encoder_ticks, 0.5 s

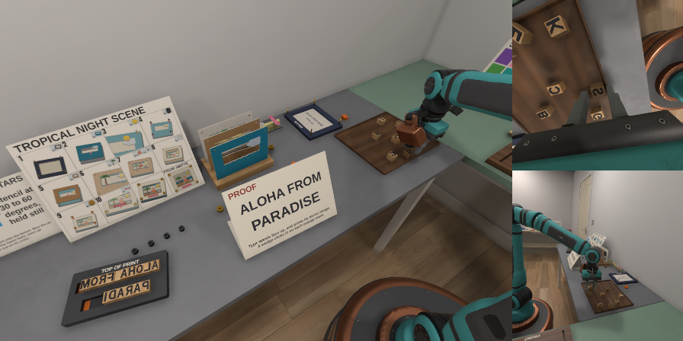R joints 41 -4 116 0 68 -117, 461 -352 49, 0 0 -100, -97 24 0, 33. Base. Camera 253 432 632, 57 -37 -73, -59 -80 -6
2519,2005,3364,2050,2825,711,33,0,0,2048

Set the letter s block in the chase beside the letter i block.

2517,2010,3375,2050,2810,679,33,0,0,2048
